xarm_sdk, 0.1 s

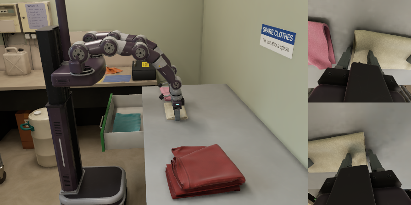R 584 -137 816, 5 10 -99, 0 -99 -10, 52. L 585 79 816, 4 -10 -99, -3 -99 10, 52. Base. Camera 402 -1638 1534, 3 92 -38, 100 -4 -2
right.set_servo_cartesian([584.3, -136.5, 816.3, -174.1, -2.9, -0.5])
right.set_gripper_position(475)
left.set_servo_cartesian([585.5, 78.5, 816.1, 174.1, -2.5, -1.3])
left.set_gripper_position(469)
base.move(0.0, 0.0, 0.0)

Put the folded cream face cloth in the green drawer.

right.set_servo_cartesian([584.4, -135.6, 812.2, -173.7, -2.6, -0.5])
right.set_gripper_position(474)
left.set_servo_cartesian([585.1, 77.5, 811.1, 173.7, -2.3, -1.3])
left.set_gripper_position(468)
base.move(-0.1, 0.1, 0.0)
